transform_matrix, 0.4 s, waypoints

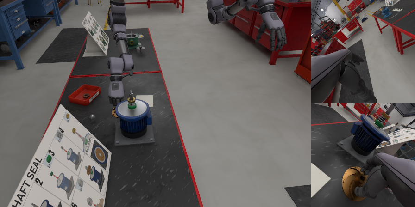R 363 -353 833, 0 -1 -100, 98 -20 0, 46, tips 15 16 124, 23 77 125, 5 77 126, -11 40 66, -27 37 59. L 532 325 1150, 0 0 -100, -100 0 0, 96, tips 15 12 123, 26 -105 124, 5 -106 125, -16 -106 122, -40 -102 103. Base. Camera 1353 -480 1520, -79 25 -56, 31 95 -1
right matrix: 0.200 0.980 -0.003 0.363 0.980 -0.200 -0.006 -0.353 -0.007 -0.002 -1.000 0.833; gripper: 0.046; thumb: 0.015 0.016 0.124; index: 0.023 0.077 0.125; middle: 0.005 0.077 0.126; ring: -0.011 0.040 0.066; little: -0.027 0.037 0.059
left matrix: 0.000 -1.000 0.000 0.532 -1.000 0.000 0.000 0.325 0.000 0.000 -1.000 1.150; gripper: 0.096; thumb: 0.015 0.012 0.123; index: 0.026 -0.105 0.124; middle: 0.005 -0.106 0.125; ring: -0.016 -0.106 0.122; little: -0.040 -0.102 0.103
base: 0.000 0.000 0.000

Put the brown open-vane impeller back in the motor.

right matrix: 0.200 0.980 -0.003 0.363 0.980 -0.200 -0.006 -0.352 -0.007 -0.002 -1.000 0.833; gripper: 0.021; thumb: 0.015 0.030 0.124; index: 0.022 0.063 0.125; middle: 0.005 0.063 0.126; ring: -0.012 0.040 0.065
left matrix: 0.000 -1.000 0.001 0.532 -1.000 0.000 0.000 0.326 0.000 -0.001 -1.000 1.150
